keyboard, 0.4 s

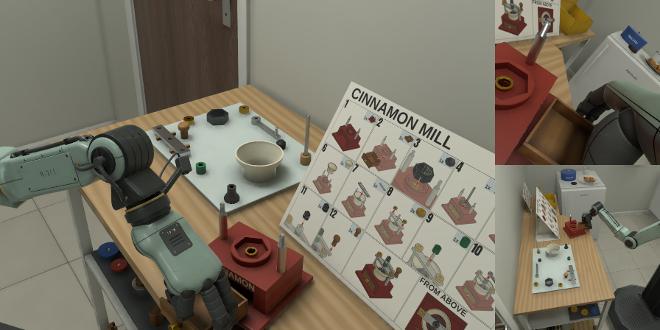R -79 627 553, -1 100 -1, 70 0 -71, 82, tips 20 5 149, 31 107 150, 8 107 150, -14 52 68. Base. Camera 668, 0 55 83, 100 0 0

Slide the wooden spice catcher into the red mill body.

> d5 f2 w7 x15
